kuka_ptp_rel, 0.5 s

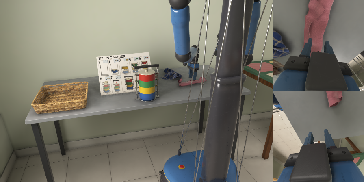R joints 6 -11 123 0 -112 -96, 353 -247 167, 0 0 -100, 100 -2 0, 40. L joints -39 15 74 0 -88 -45, 425 -62 59, 0 0 -100, -99 -11 0, 44. Torso joints 806. Base. Camera -1108 702 715, 89 -17 -42, -21 -98 -4

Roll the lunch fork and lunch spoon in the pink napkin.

L: PTP_REL {A1 0.00, A2 0.79, A3 -6.17, A4 -0.02, A5 5.39, A6 0.51}
L: GRIP(52.3)
